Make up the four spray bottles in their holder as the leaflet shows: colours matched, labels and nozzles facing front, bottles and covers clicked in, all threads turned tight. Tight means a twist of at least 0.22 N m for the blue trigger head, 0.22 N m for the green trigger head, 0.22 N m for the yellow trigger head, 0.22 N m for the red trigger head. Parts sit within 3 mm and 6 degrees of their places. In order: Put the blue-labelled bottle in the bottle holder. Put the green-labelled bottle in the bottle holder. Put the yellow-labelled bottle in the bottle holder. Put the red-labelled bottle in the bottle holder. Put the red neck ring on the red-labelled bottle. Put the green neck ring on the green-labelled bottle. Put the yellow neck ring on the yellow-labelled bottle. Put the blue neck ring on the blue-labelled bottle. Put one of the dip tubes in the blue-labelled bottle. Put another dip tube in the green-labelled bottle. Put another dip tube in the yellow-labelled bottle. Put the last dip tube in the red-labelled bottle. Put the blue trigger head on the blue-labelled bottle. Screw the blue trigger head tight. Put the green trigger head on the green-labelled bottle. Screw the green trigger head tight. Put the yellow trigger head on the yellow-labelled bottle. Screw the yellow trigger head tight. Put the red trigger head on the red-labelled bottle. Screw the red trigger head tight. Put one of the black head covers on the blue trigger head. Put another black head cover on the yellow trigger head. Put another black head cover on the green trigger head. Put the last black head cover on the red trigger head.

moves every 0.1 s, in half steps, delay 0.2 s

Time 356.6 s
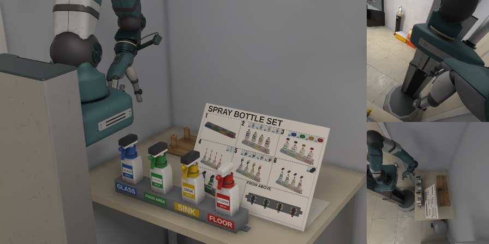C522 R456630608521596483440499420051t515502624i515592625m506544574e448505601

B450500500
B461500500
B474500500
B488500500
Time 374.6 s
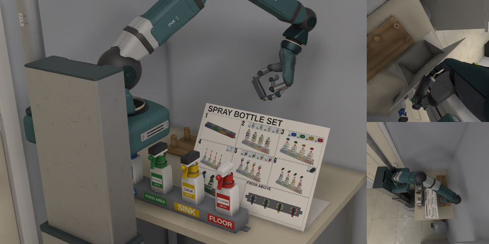C522 R557639658418555517534570437039t515509624i515580625m506545563e517551626

B494500500
B482500500
R498498496500500500500 B469500500
B457500500
R497498494 B448500499
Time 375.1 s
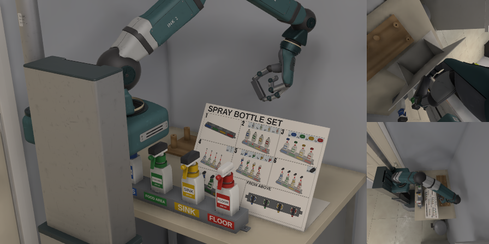C522 R556640657418555516534570437039t515509624i515580625m506545563e515551624

B440500499
B436500499
B434500500
B436500500
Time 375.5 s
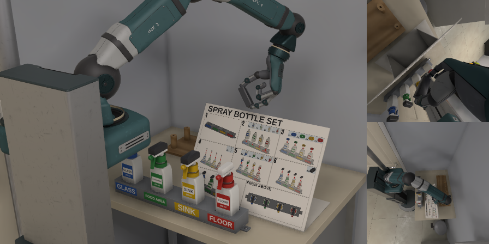C522 R543640639418555517534570437039t515509624i515580625m506545563e503551607

B440500500
B446500499
B455500499
B466500500
